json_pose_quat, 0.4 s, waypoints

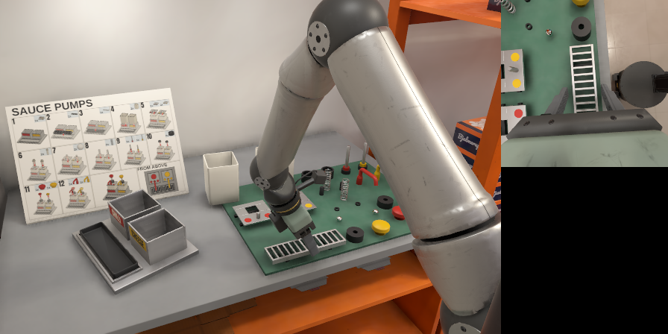R 501 -19 838, 0 -42 -91, -100 0 0, 63. Camera -176 382 1458, 81 -32 -48, -37 -93 -1
{"arm": {"position": [0.501, -0.019, 0.838], "rotation": [0.151, 0.691, -0.690, 0.153], "gripper": 0.063}}

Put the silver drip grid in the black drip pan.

{"arm": {"gripper": 0.037}}
